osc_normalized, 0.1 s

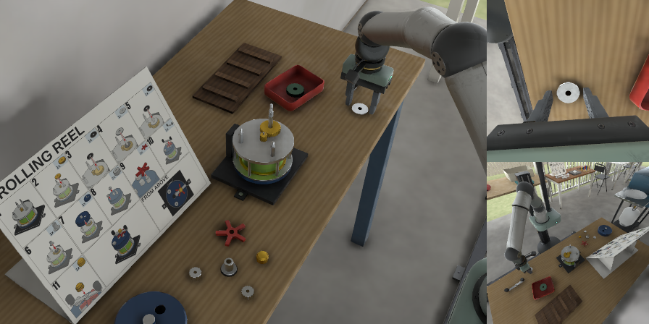R 513 -360 22, 0 0 -100, 100 -1 0, 52. Camera 195 784 1056, 34 -59 -74, -87 -50 1

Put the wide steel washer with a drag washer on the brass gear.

[0.003, -0.002, -0.020, 0.000, 0.000, 0.000, 0.05]
